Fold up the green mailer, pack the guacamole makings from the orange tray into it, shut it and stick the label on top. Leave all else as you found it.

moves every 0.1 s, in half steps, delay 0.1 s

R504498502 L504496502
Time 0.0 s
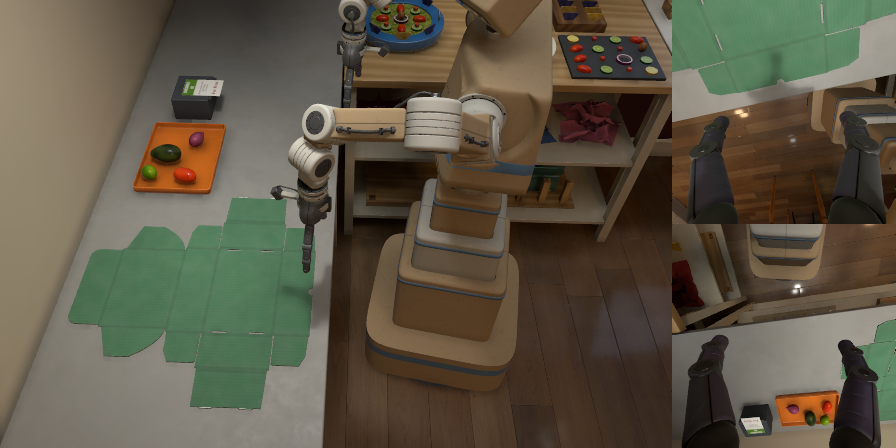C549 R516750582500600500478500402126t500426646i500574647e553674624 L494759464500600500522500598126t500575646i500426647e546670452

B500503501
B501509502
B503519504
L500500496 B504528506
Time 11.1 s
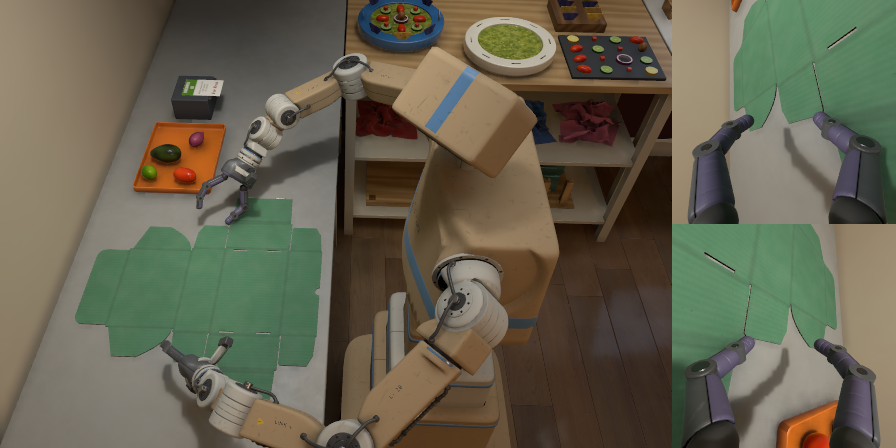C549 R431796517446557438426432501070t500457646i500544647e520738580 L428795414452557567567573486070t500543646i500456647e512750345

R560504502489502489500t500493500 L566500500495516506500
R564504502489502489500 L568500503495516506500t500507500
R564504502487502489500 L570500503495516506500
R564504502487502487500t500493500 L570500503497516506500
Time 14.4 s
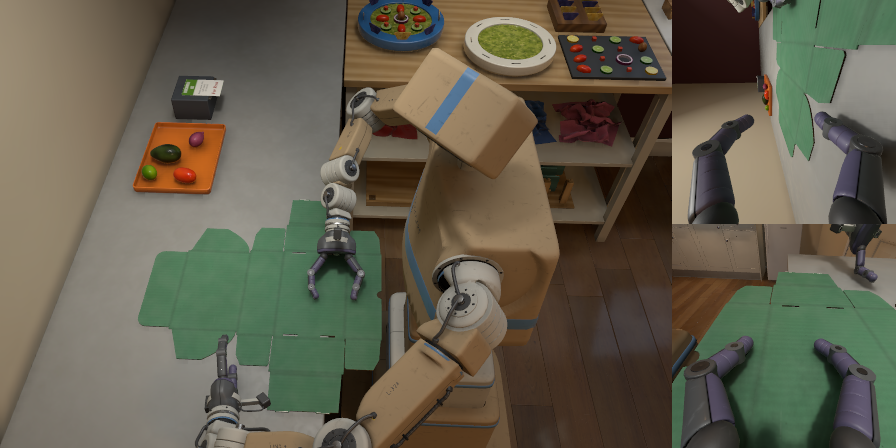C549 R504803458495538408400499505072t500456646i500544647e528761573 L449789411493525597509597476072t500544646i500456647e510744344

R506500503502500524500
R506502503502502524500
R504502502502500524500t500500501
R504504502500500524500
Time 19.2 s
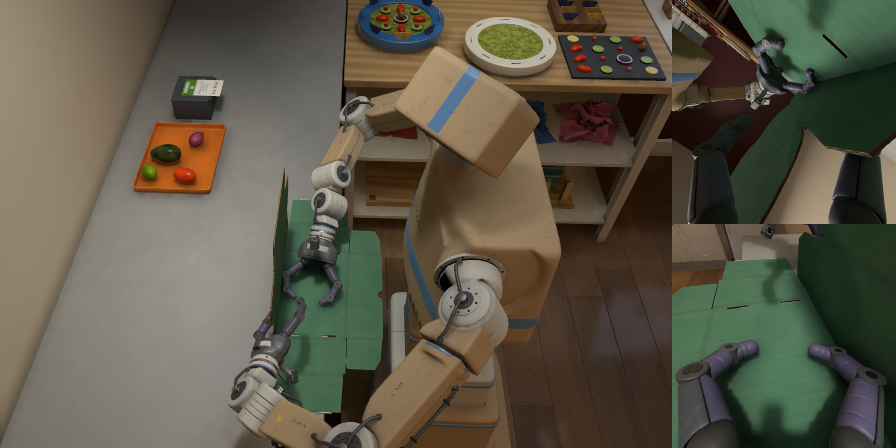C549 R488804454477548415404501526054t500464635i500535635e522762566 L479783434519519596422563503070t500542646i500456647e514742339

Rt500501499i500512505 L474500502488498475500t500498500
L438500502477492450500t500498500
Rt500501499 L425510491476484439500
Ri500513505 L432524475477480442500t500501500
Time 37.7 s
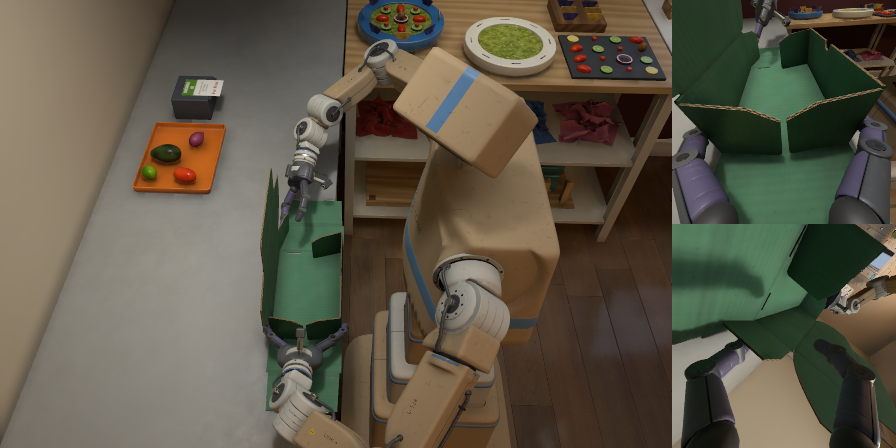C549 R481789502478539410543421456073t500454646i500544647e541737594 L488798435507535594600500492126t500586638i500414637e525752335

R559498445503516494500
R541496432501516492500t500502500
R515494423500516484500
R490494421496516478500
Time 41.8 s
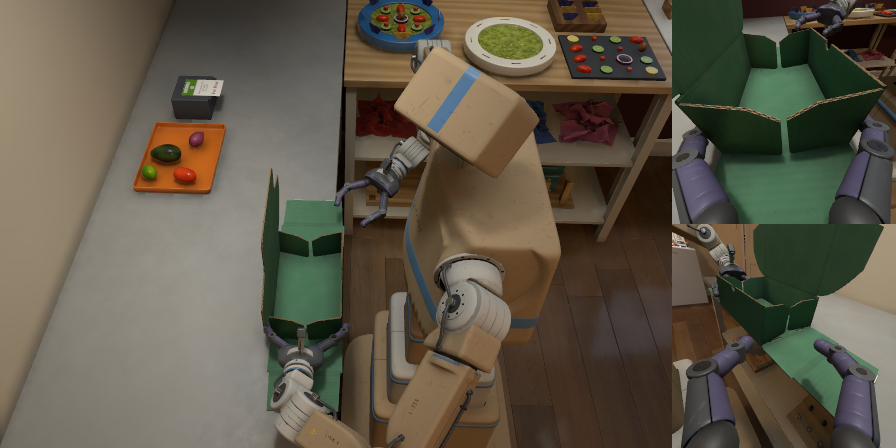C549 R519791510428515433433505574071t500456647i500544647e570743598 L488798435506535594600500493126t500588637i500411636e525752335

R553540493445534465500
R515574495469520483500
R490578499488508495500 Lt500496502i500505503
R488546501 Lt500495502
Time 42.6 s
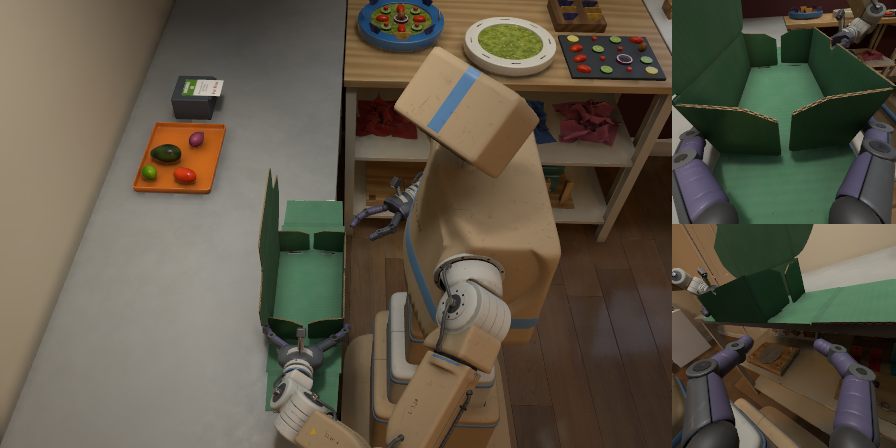C549 R523806510419511442449535578071t500456647i500544647e573761589 L488798435506535594600500493126t500589636i500410635e525752335

Lt500494503i500508504
L506496499i500508504
L514496499t500494503i500508504
L514498499t500494504i500508505
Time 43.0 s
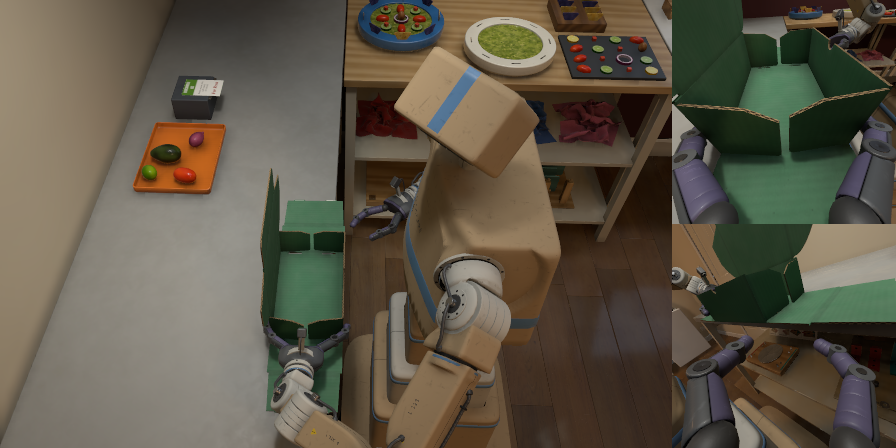C549 R523806510419512442449535578071t500456647i500544647e573761589 L490798435506535594600500493126t500588636i500412636e526752335

L508498499500502500500i500508505
L504496500i500509505
hold
Li500510505
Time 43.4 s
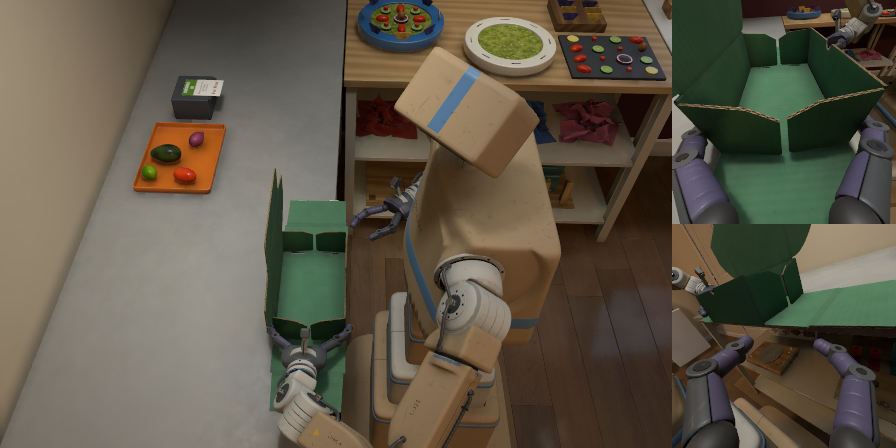C549 R523806510419512442449535578071t500456647i500544647e573761589 L490798435507535593600500492126t500587637i500412636e526752335

L502498500
hold
R492498501 Lt500496502i500507504
R476498502 Lt500491505i500515508
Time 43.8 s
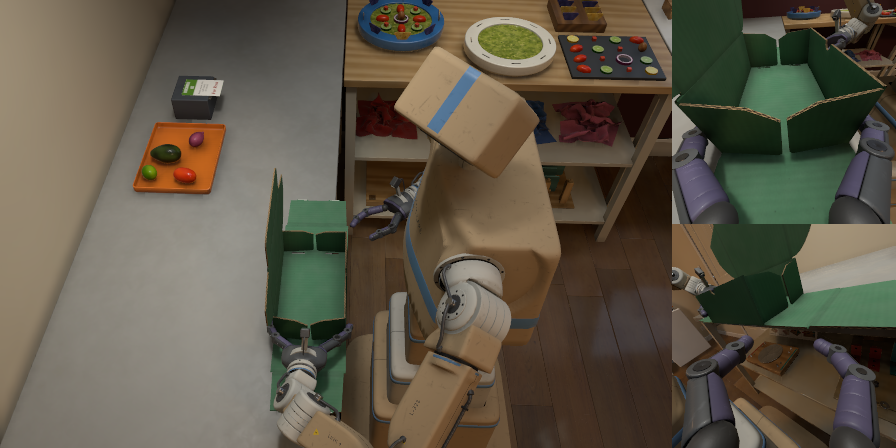C549 R522806510419512442449535578071t500456647i500544647e573761589 L490798435507535594600500492126t500587637i500412637e526752335

R464498503 Lt500483508i500527511
R459498504498498498500 Lt500479509i500534512
R462486502506498505500 Lt500477509i500534511
R464464499522498518500
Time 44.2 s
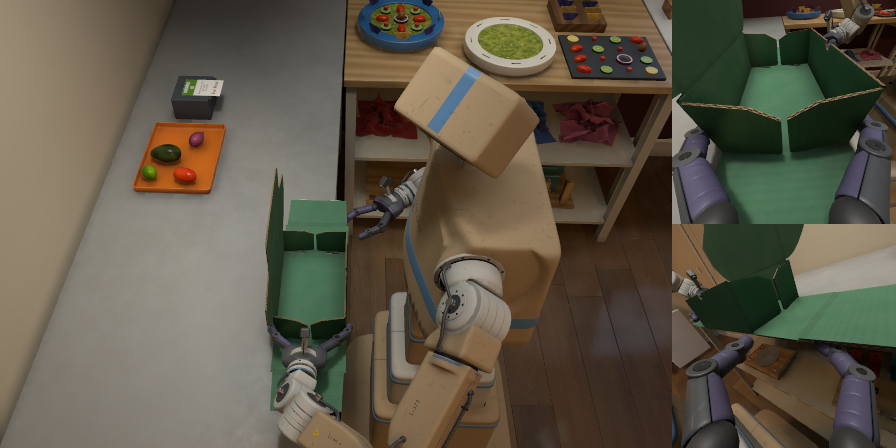C549 R514804510420511442447531579071t500456647i500543647e570759590 L490798435507535593600500492126t500587638i500415638e526752335

R460458494533500529500
R450468493536500540500i500503500
R457478488536496544500e473516489
R477476486540492546500i500502500e476508494
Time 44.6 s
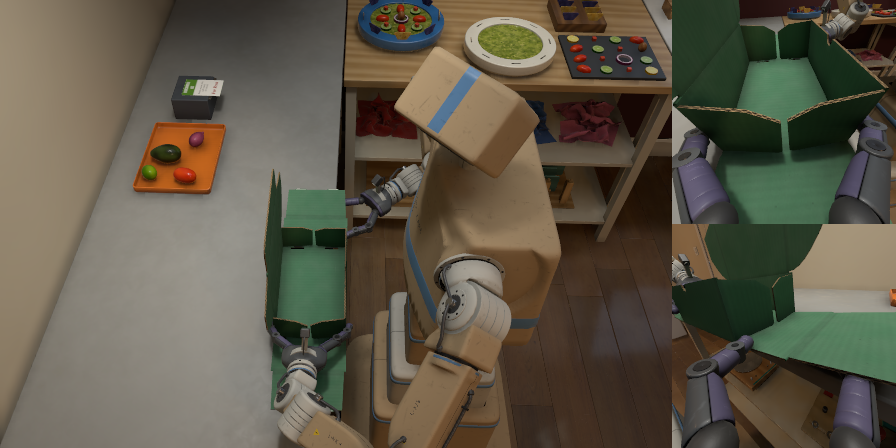C549 R506799509418505443443500582071t500456646i500544646e566760590 L490798435506535594600500493126t500586638i500413637e526752335

R494468479540484544500t500500499e480492504
R505462472536474540500e480472516
R511464473531462535500e475452526
R520472480524450526500
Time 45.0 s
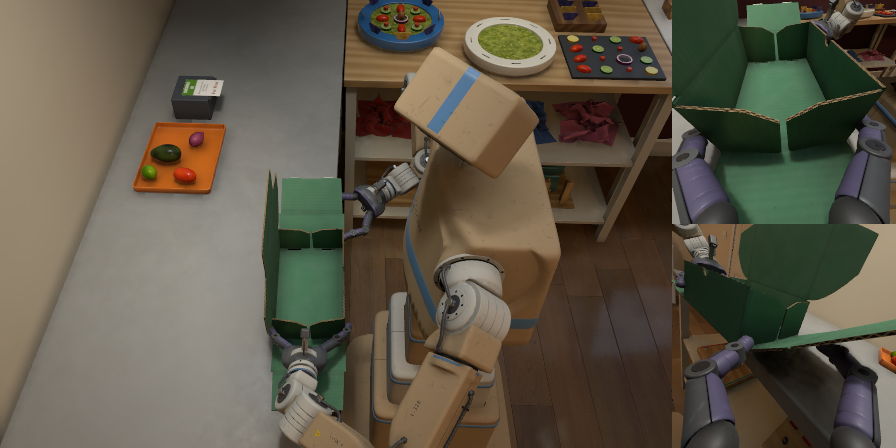C549 R505792504428499430436463567074t500456646i500546646e562755593 L490798435506535594600500493126t500585639i500413637e526752334

R519480490520442518500i500498500
R506486497521440510500
R488488499524444506500i500497500
R470488495522454502500i500497500
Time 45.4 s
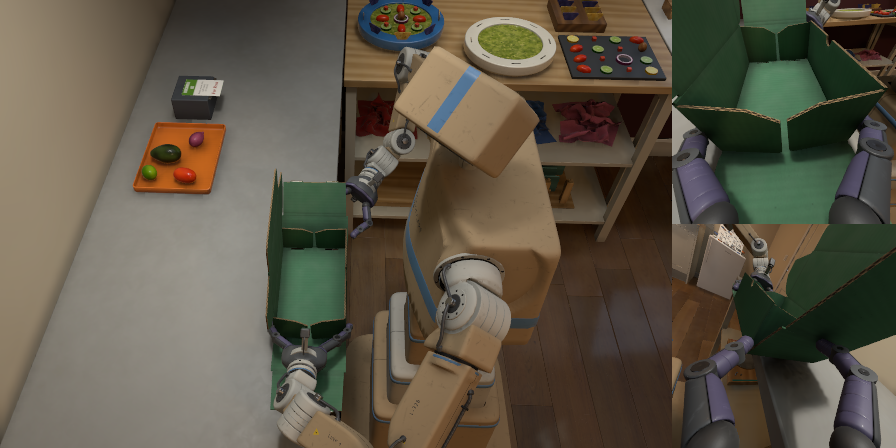C549 R507789502461506408420448531073t500456645i500545646e557742598 L490798435507535593600500492126t500586638i500414637e526752335

R461484490517466510500i500498501
R459480484512478525500
R469476485510488541500
R483474486509494553500
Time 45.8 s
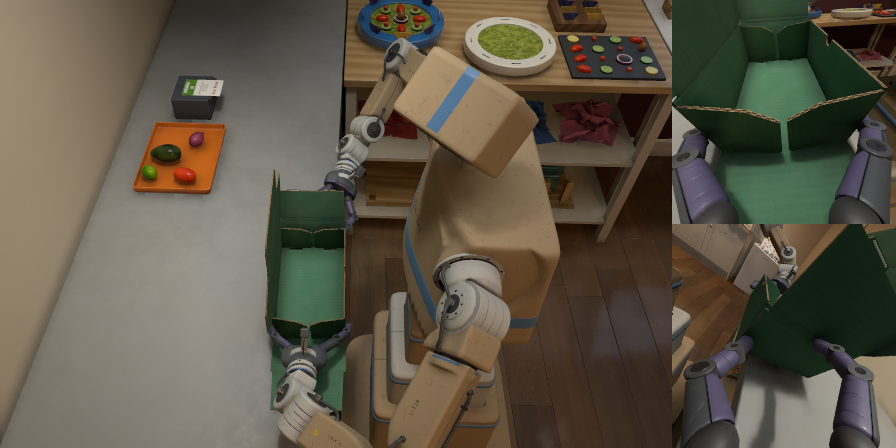C549 R499786499476510403430430510069t500456645i500541647e550740597 L490798435507535594600500493126t500586638i500414637e526752335

R491476487513492553500i500502499
R493478485524484544500i500502499
R494480481537476534500i500502499
R494484477547472529500i500503499
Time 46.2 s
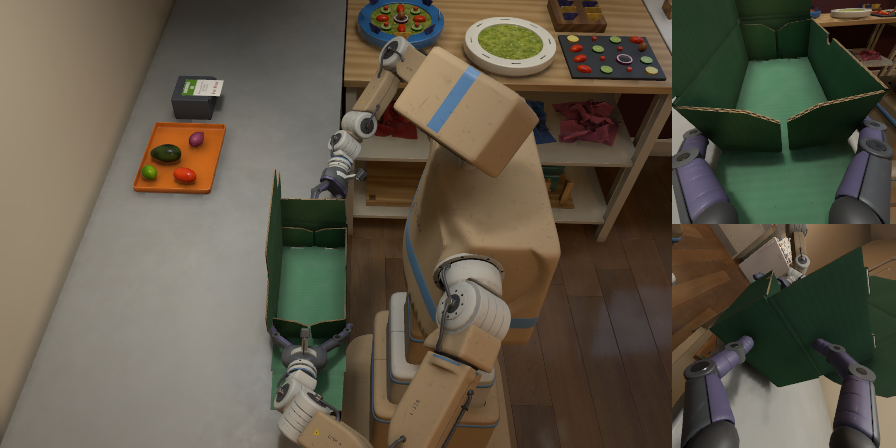C549 R498782496484523404455412487070t500456645i500542646e547736597 L490798435507535594600500492126t500586638i500414637e526752335

R494488475550470523500e445458489
R494488475552470521500i500502500
R496492476554470521500t500504496i500497498
R502500474554472519500t500507499i500490499
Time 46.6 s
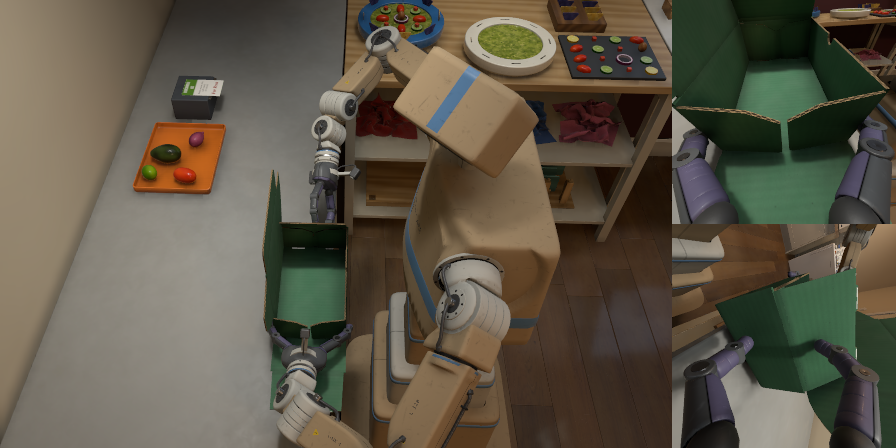C549 R497781493496550414473416453069t500457645i500542644e535728594 L490798435507535593600500492126t500586638i500414637e526752335

R504504474556474519500t500515498i500479496
R506510476556474519500t500520496i500471492
R510520477558478508500t500514496i500477493e394440409
R516536477561486490500t500509496i500483494e391440379
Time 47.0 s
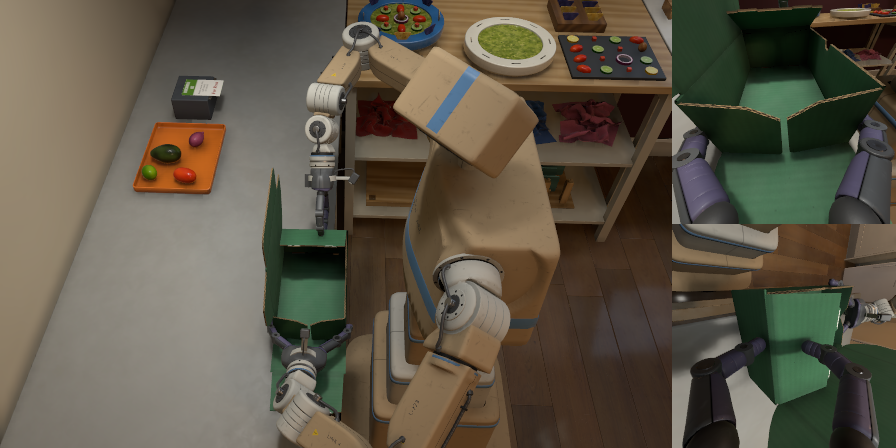C549 R497784489502580439494440421031t500474641i500521639e517717581 L490798435507535593600500492126t500586638i500414637e526752335

R522546482561492476500t500502499i500496499
R527552487555492469500t500502497i500491487
R529550495547492468500t500504490i500497490
R530546505539492472500t500506488i500500493
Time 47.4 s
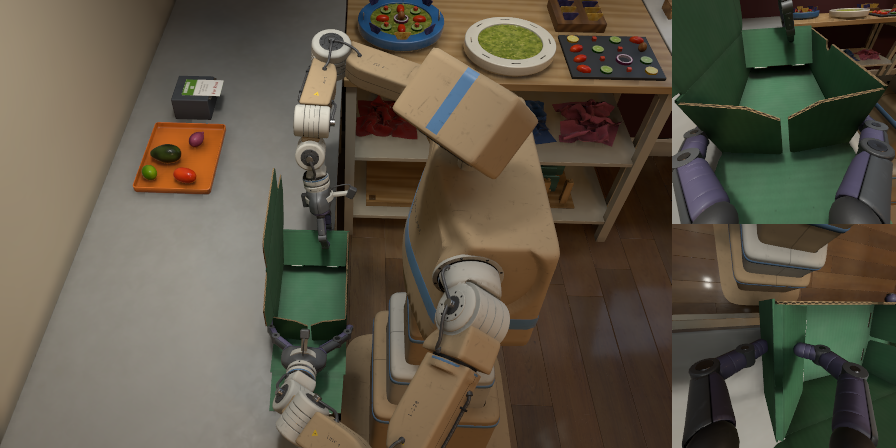C549 R501793488521595475492476403024t500476636i500516630e501710556 L490798435508535593600500491126t500587638i500414638e526752335

R529540511531494475500i500502499
R525536512526494480500t500502497i500499500
R519528512521494486500i500496499 Lt500489505i500516507
R515520509515496491500t500506499i500489497 Lt500501500i500500501
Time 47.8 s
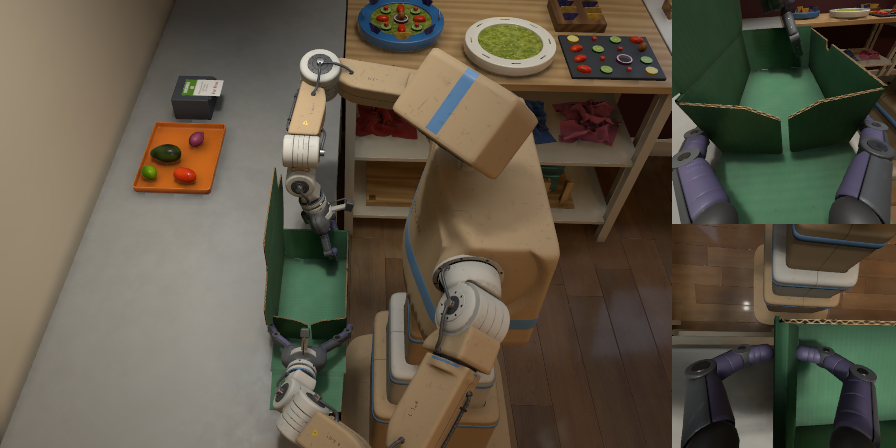C549 R506801490535593495495496400022t500480628i500519629e497713541 L490798435508535593600500492126t500587637i500414638e526752335

R509512509509498495500t500508499i500487497 Lt500501499i500498500
R503504508t500507499i500489497
Rt500504499i500493498 Lt500499500i500501500
Rt500505499i500493498
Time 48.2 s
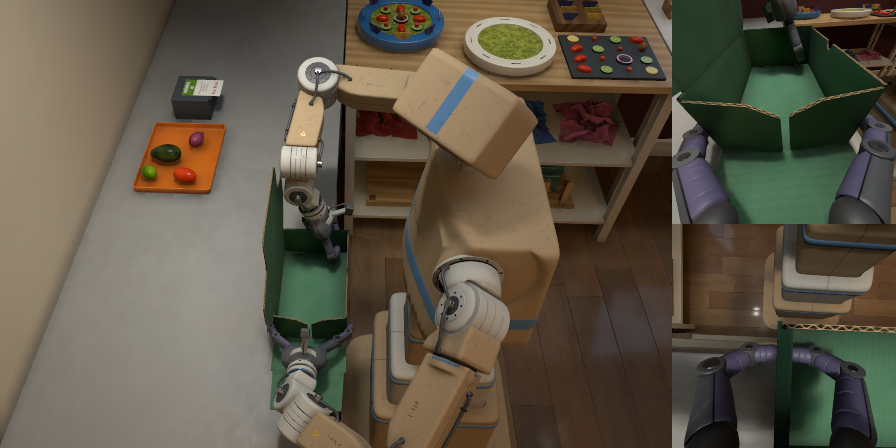C549 R507802492537593499496500400005t500488627i500510627e496714539 L490798435507535594600500492126t500589636i500412636e526752335

Rt500506498i500492497
R502502502t500506498i500490496 Li500502501
R502508502t500507497i500489495 Lt500499501
R502512502t500508497i500488495 Li500502501
R502514502 Lt500498501
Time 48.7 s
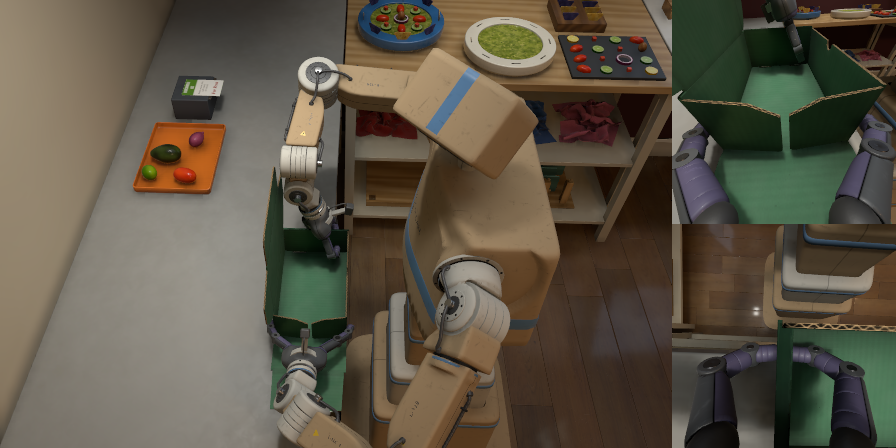C549 R507803492537593499496500400005t500488627i500510627e496714539 L490798435507535594600500492126t500589636i500412637e526752335

R502514502i500489495
R502514502t500507497 Li500502502
R504514502t500507498 Li500503502
R504514502i500489496
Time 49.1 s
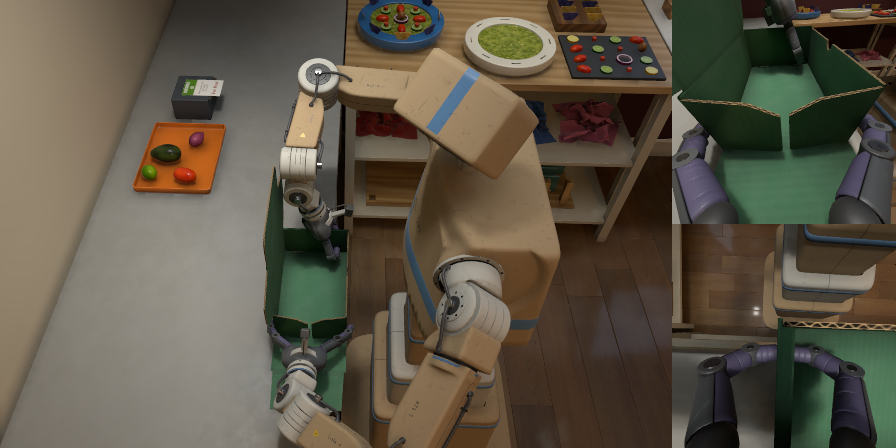C549 R507804492537593499496500400005t500488627i500510627e496715539 L490798435507535594600500492126t500589636i500412637e526752335

R504514502 Lt500498501
R504514502
R504514502
R504514502
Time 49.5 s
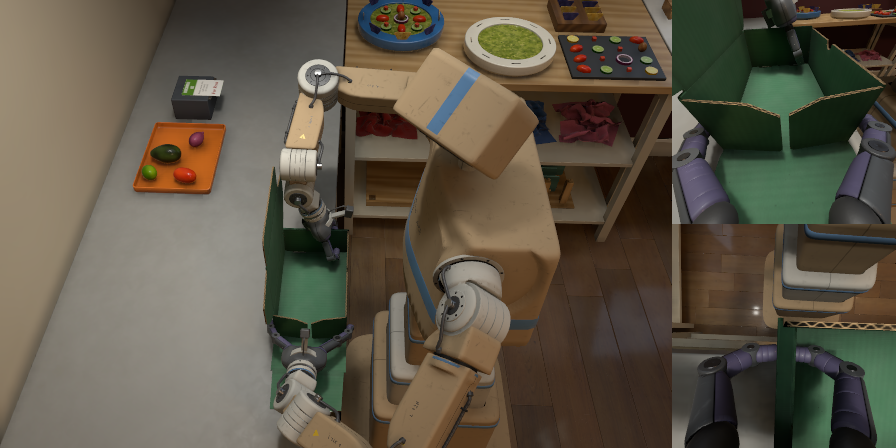C549 R507805492537593499496500400005t500489627i500510628e496715539 L490798435507535594600500492126t500589636i500412637e526752335

hold
Li500504501
Lt500498501
Li500504502
R502498502500500500500i500489495
R504496502500500498500t500511494i500483490
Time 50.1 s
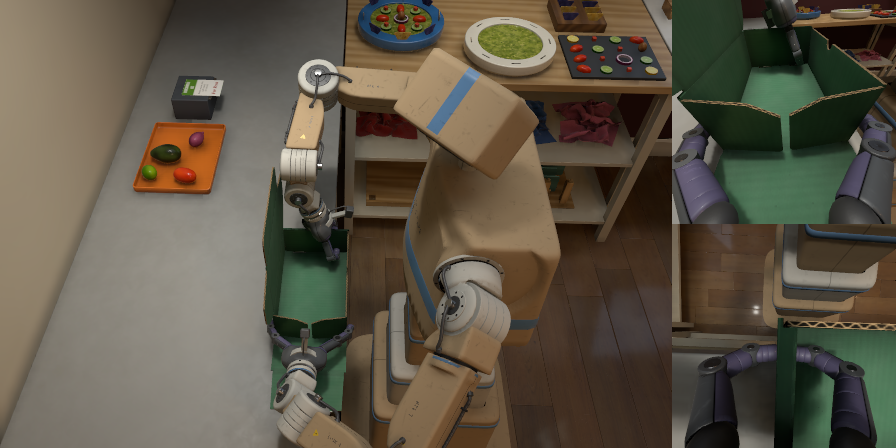C549 R507805492536593499496500400005t500489628i500510628e496715539 L490798435507535594600500492126t500589636i500413637e526752335

R508496501500500496500t500512493i500481487
Rt500513492i500479486
R506496501498500496500 Lt500497502
hold
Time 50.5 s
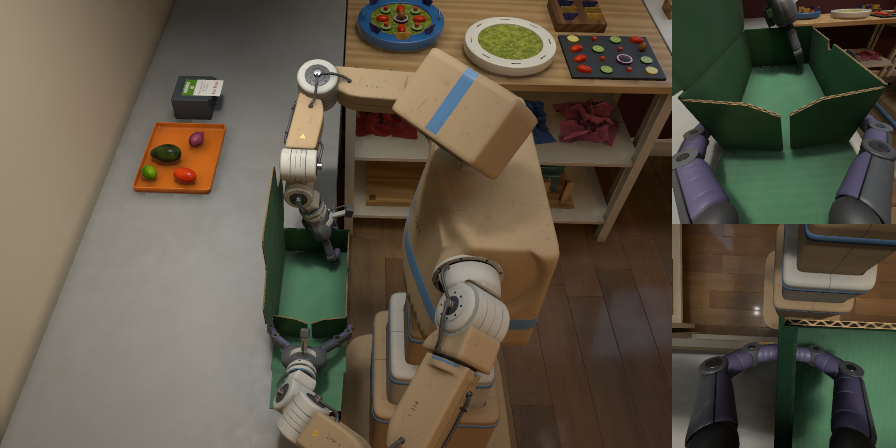C549 R507804492537593499496500400004t500489629i500510629e496715539 L490798435507535594600500492126t500589636i500413637e526752335

hold
Lt500496502
hold
R504498502
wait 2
R504498502
R504502502t500511493i500482488 Lt500497502i500502502
R504508502t500510494i500483489
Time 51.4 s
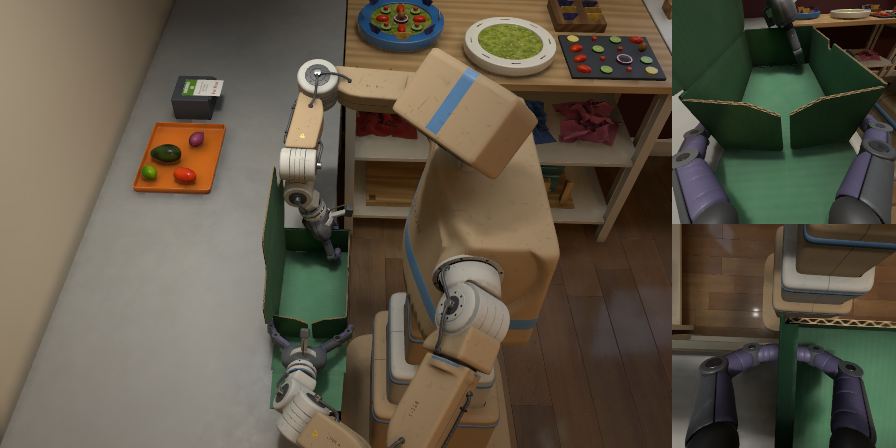C549 R507804492538592498496500400004t500489629i500510629e496715539 L490798435508535593600500492126t500589636i500413637e526752335

R504512502t500509495i500484491
R504516502i500485491
R504518502t500508496i500486493
R504520504i500487493
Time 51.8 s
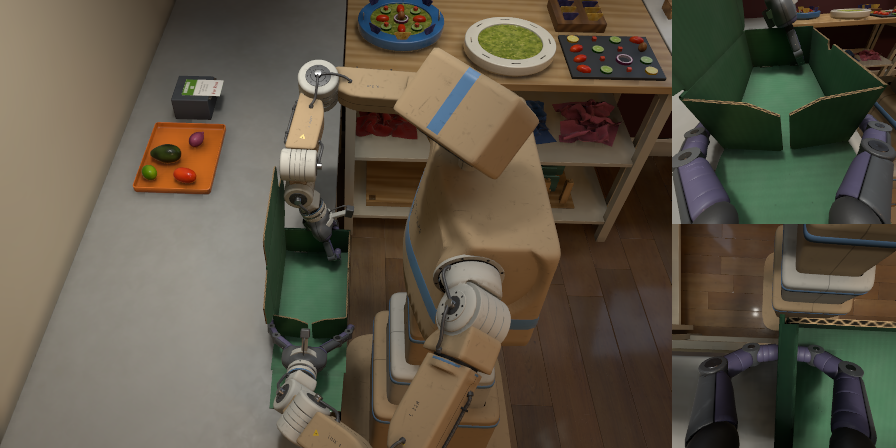C549 R507805492538593498496499400004t500489628i500510628e496716539 L490798435507535594600500492126t500589636i500412637e526752335

R502520504
R504520504i500487494 Lt500498501i500504501
R504520502
R504520502
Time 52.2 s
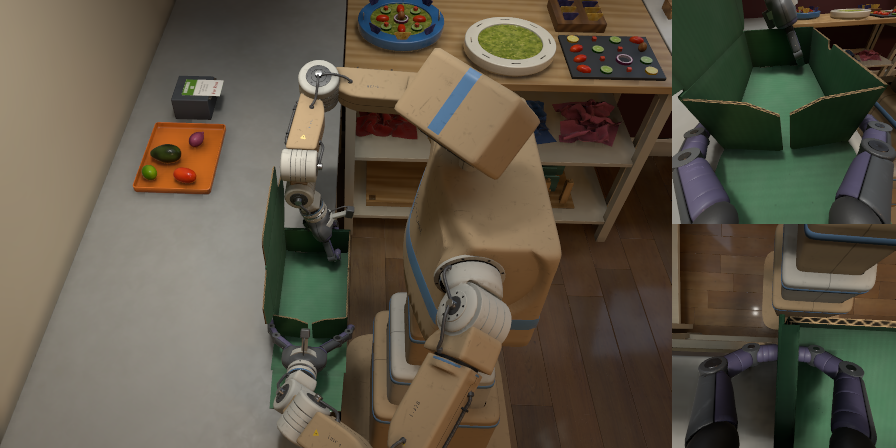C549 R507805492537593498496500400005t500489628i500510629e496716539 L490798435507535594600500492126t500590636i500413637e526752335

hold
R504520502t500508497 Li500503502
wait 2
R504520502500500496500t500510495i500484491 Lt500509493i500492497
Rt500511494i500483490 Lt500513490i500487494
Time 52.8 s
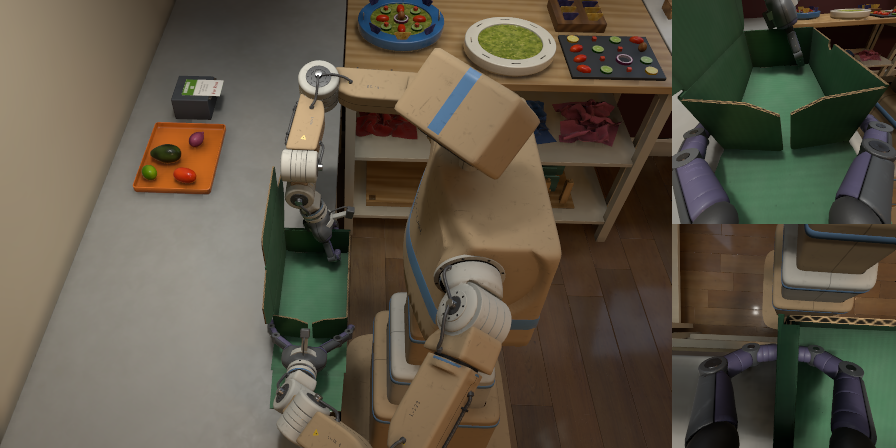C549 R507805492537593498496500400004t500489628i500510629e496716539 L490798435507535594600500492126t500591634i500411637e526752335

Lt500512490i500486492
Lt500505496i500493495
L501496488
L504488442i500499499
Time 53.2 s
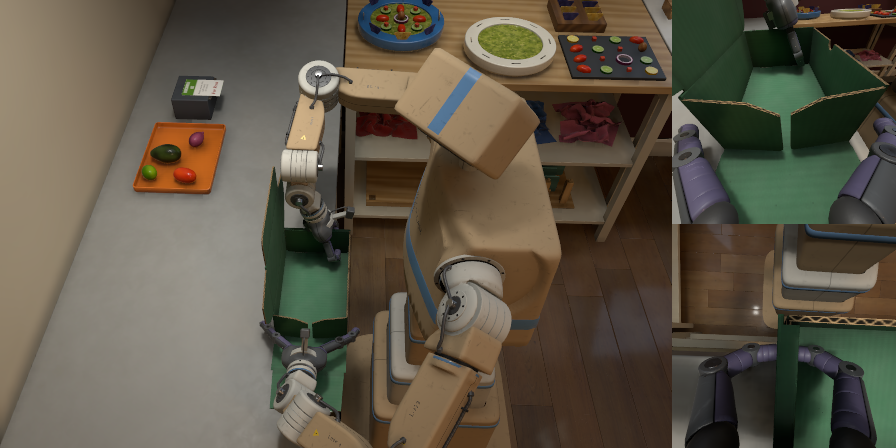C549 R507805492537593498496500400004t500489628i500510629e496716539 L490798434507535594600500492126t500602626i500399630e526752334

L509478402i500499499
L527462390
L535458407
L525470448
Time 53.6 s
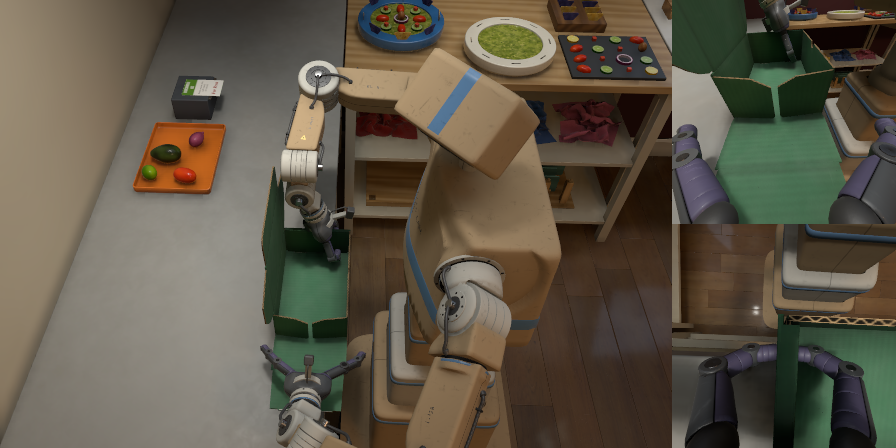C549 R507805492537593499496500400004t500489628i500510629e496716539 L495792413507535593600500493126t500602626i500398629e537740324

L509488485
hold
hold
hold
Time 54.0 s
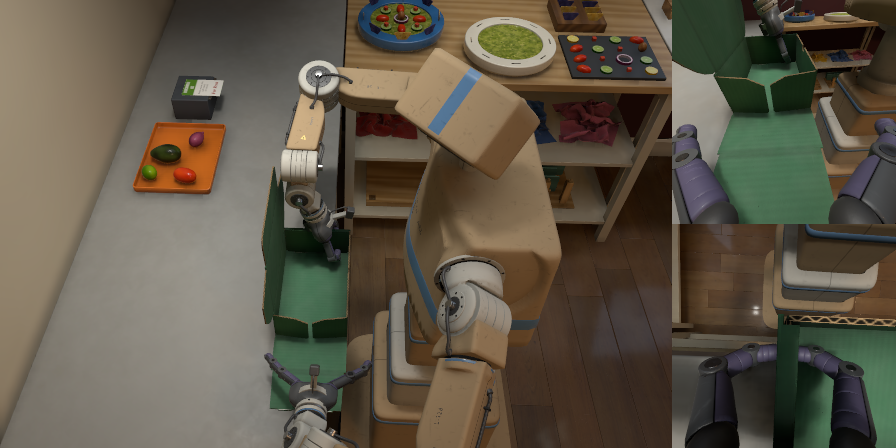C549 R507805492537593498496500400004t500489628i500510629e496716539 L496791411507535594600500492126t500602626i500398629e538739323

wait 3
Lt500499500
Lt500495505i500505504
Lt500486512i500515511
Lt500478517i500523515
Lt500478515i500523514
hold
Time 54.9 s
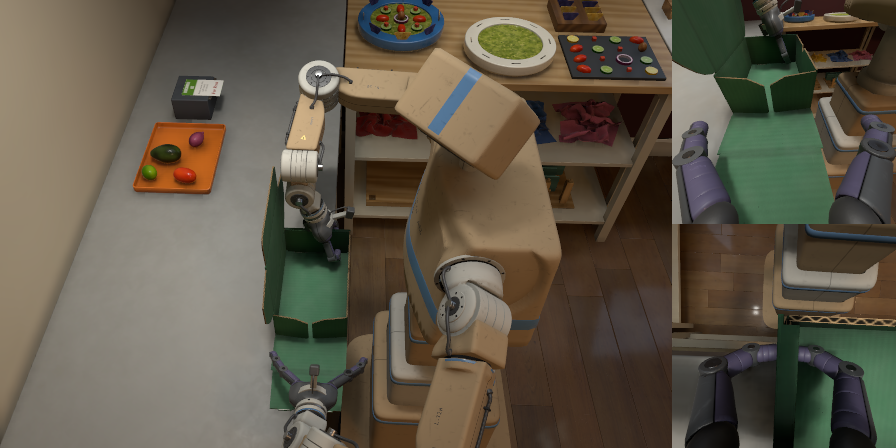C549 R507805492537593498496500400004t500489628i500510629e496716539 L496791411507535594600500492126t500585640i500414641e538739323

hold
hold
hold
L552502507509474495500t500492500i500509500
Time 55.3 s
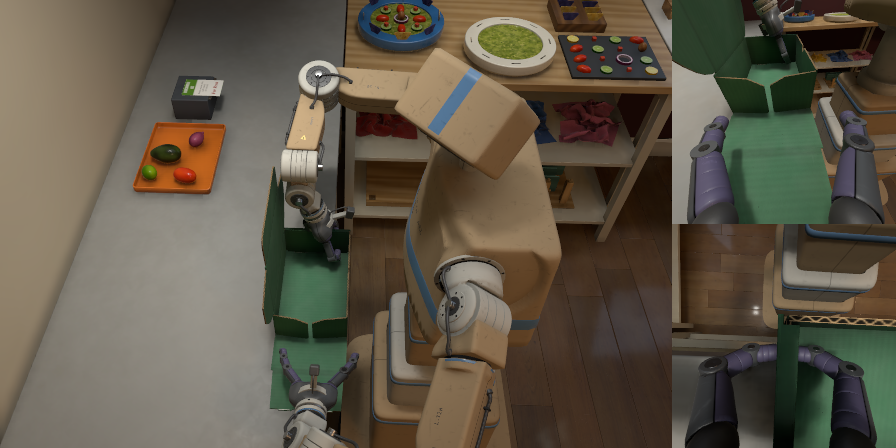C549 R507805492537593498496500400004t500489628i500510629e496716539 L496791411507535594600500492126t500574647i500425647e538739323

L603504514519448488500t500488500i500513500
L611496517526434484500t500490499
L585494516528428483500t500492499i500510499
L565498514528426481500t500494500i500511500
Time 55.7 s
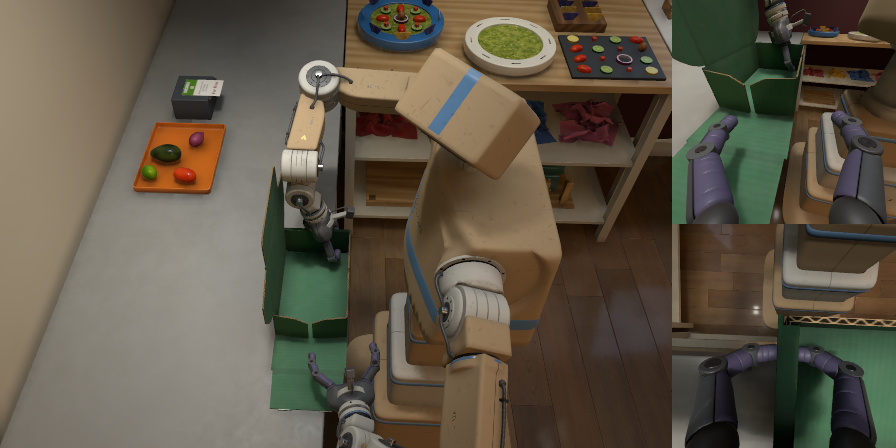C549 R507805492537593498496500400004t500489628i500510629e496716539 L514791414471521593594489532105t500561646i500440647e554731318

L561502512528424481500t500495500i500511500
L557506510526428482500t500494500i500512500e559604530
L554514507524434484500t500493500i500505500
L526546504515456489500t500493500i500505500
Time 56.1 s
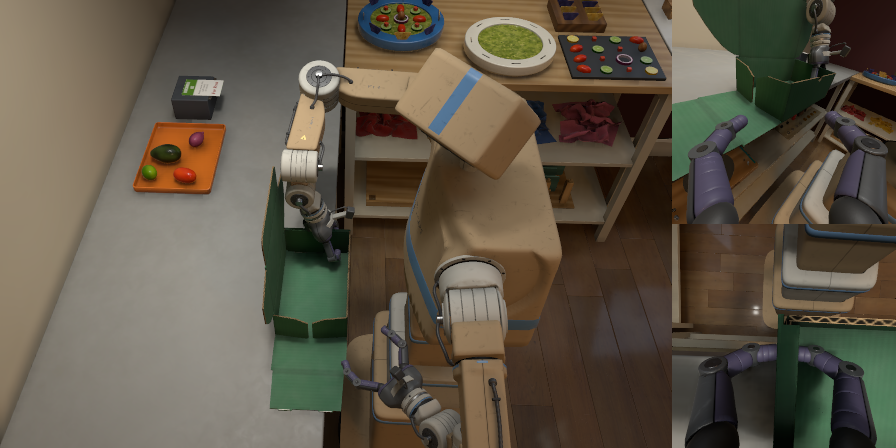C549 R507805492537593498496500400004t500489628i500510629e496716539 L523792415434513574569470566086t500555646i500452647e566749323

L492580503507480495500t500492500i500503500
L478566500t500502500i500504500
L486530499t500496500i500514499
L496506498t500498500i500501500
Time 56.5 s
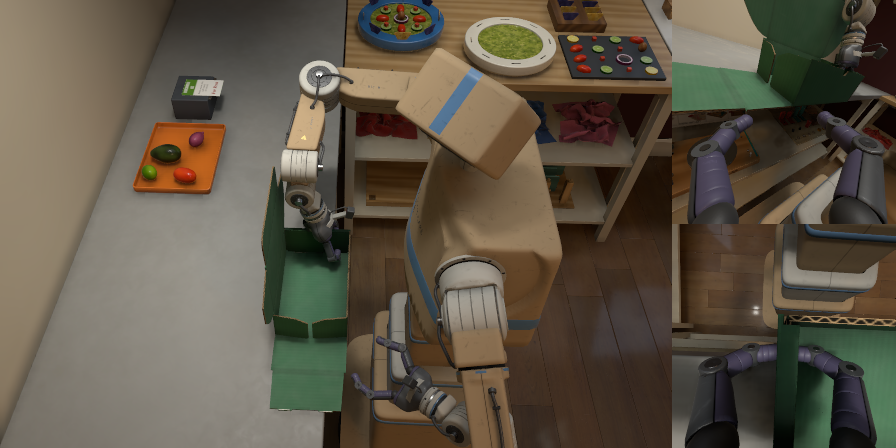C549 R507805492537593499496500400004t500489628i500510629e496716539 L522804414425511565558464573075t500549646i500458647e569759329

L496502498t500496500
L496500496t500497500i500502500
L496500496t500490499i500516498
Lt500500499i500501500
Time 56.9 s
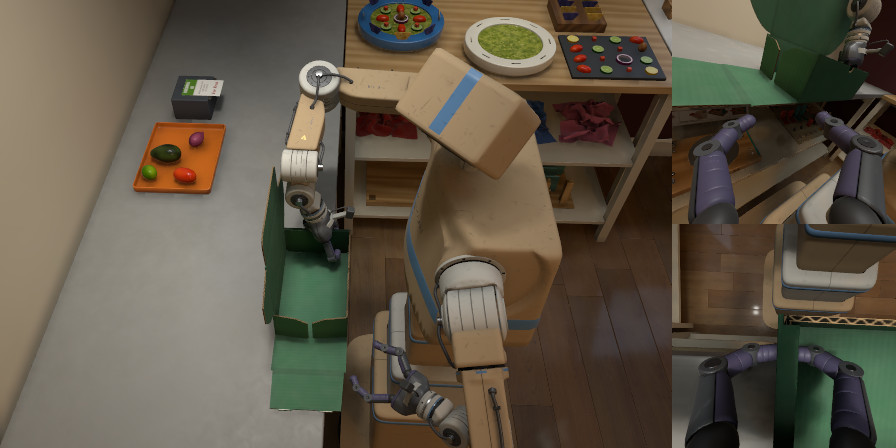C549 R507805492537593498496500400004t500489628i500510629e496716539 L521805413425512565558465574068t500545646i500460647e569759329

Lt500502500i500492501
Li500489501
hold
L500498502
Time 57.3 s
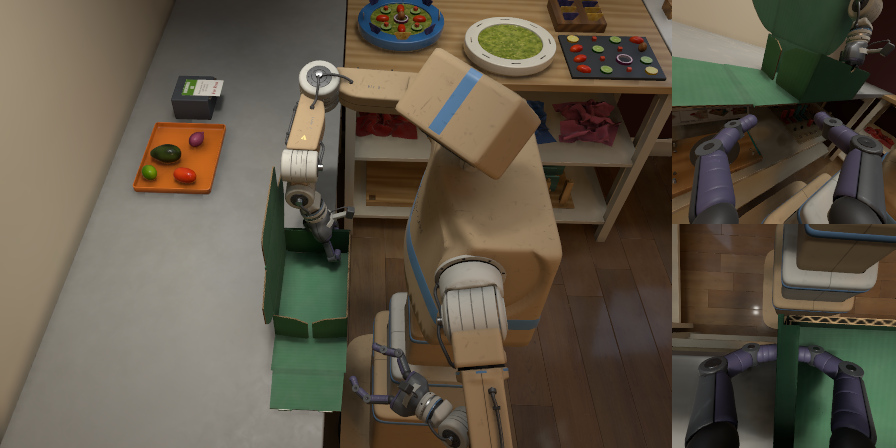C549 R507805492537593498496500400004t500489628i500510629e496716539 L521805413425512565558465574070t500545646i500458647e569759329

L484498500
L466500501
L454502500500498500500
L452500499
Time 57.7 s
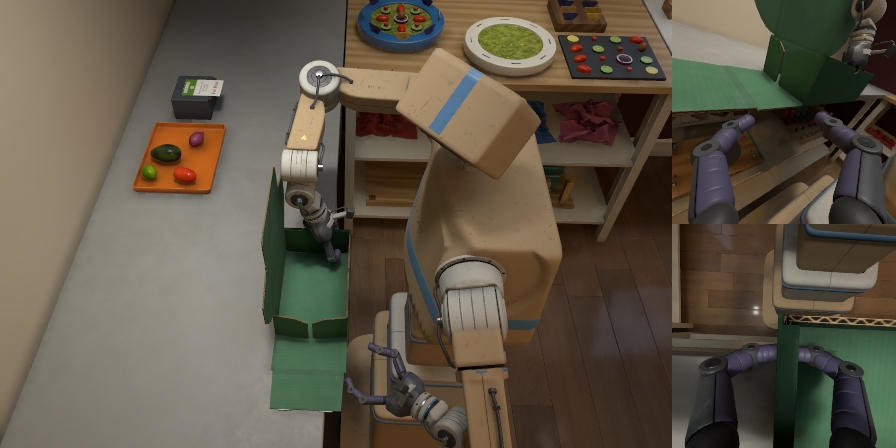C549 R507805492537593498496500400004t500489628i500510629e496716539 L515805413424512564557464574071t500545646i500457647e566759329

L456482502489500509500
L461460506476500524500
L459460512466500537500
L454472516466500545500i500498500
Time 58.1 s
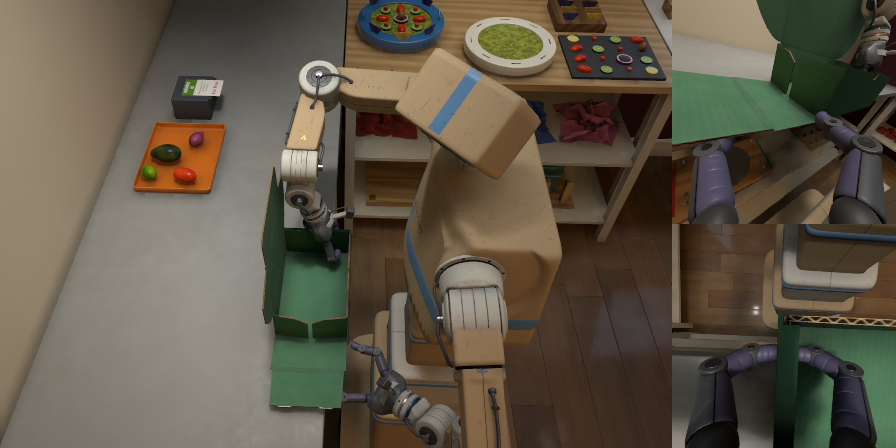C549 R507805492537593498496500400004t500489628i500510629e496716539 L507801413423510563560479577071t500545646i500458647e563759328

L466478517465506549500i500498500
L484472519463512549500
L500466524466520545500
L509462527470530539500
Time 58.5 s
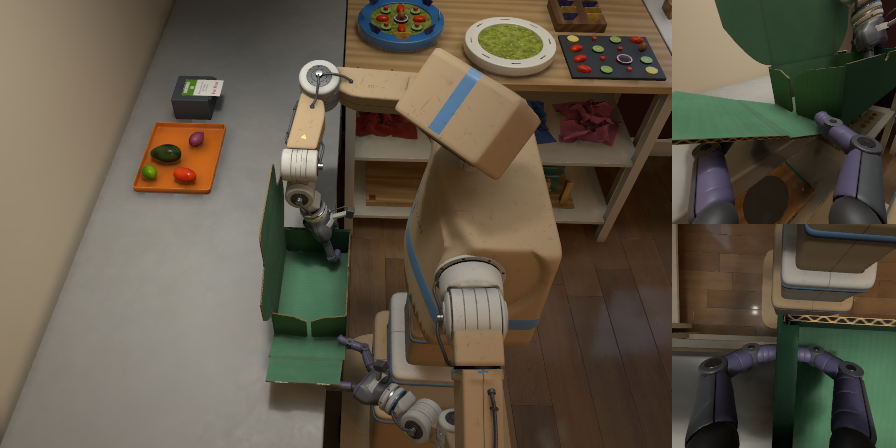C549 R507805492537593497496499400004t500489628i500510629e496716540 L501795417425501566565521573072t500545646i500456647e560759329

L518468524477542532500
L523478516480552522500
L513486507481558514500
L498488502477558510500i500502500
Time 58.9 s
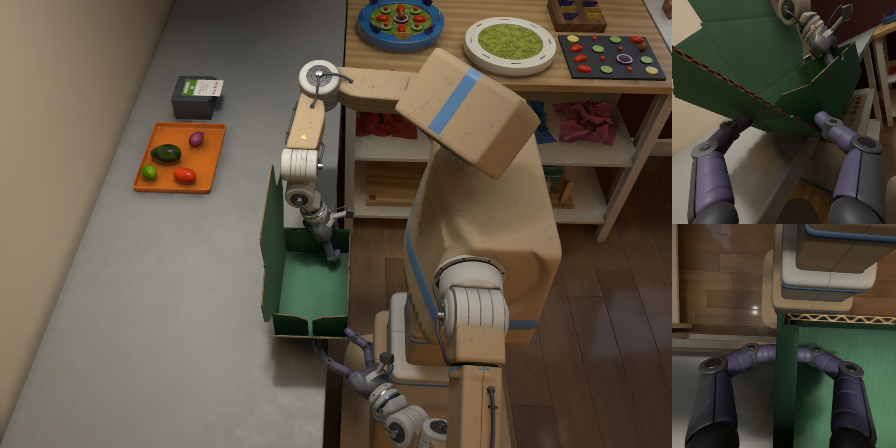C549 R507805492537593498496499400004t500489628i500510629e496716539 L505790422449500586576546546074t500545646i500454647e553748323

L479488506477552506500
L463486512481544506500
L460484518486528517500i500501500
L464480519491516531500
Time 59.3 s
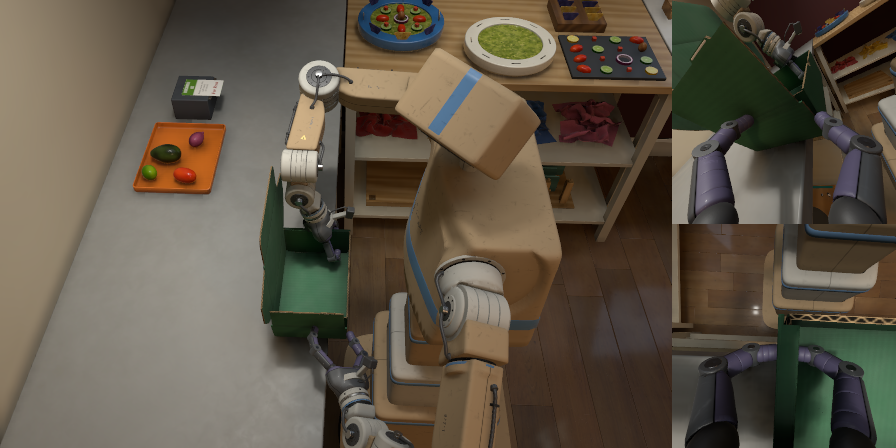C549 R507806492537593498496500400005t500489628i500510629e496716539 L501788423480510597583555511073t500546646i500456647e545743322

R506520505 L474476518494508546500t500499500e477500506
L485474515497504556500t500495500i500506500
L490476517489510555500t500490500i500511499
L492478521476518546500t500485499i500516498
